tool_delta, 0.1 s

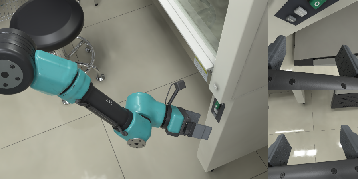R -250 660 85, 71 64 30, 43 -6 -90, 94. L 131 829 395, 93 35 -12, 15 -65 -75, 94. Camera 1444, -6 84 54, 100 8 0

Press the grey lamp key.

R500500500 L493498448511487501500
